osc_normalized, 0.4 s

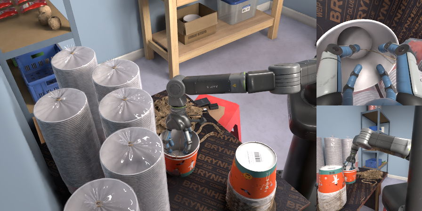R 578 353 129, -3 34 -94, 63 73 24, 62, tips 0 -39 146, 39 0 145, 0 39 146, -39 0 146. Camera 381 1179 1072, 23 -73 -65, -97 -24 -8

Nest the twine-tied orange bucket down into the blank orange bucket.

[0.009, -0.067, 0.492, 0.000, 0.000, 0.000, 0.07, 0.000, 0.000, 0.001, 0.001, 0.000, -0.002, 0.000, -0.004, -0.002, 0.003, 0.000, -0.002]
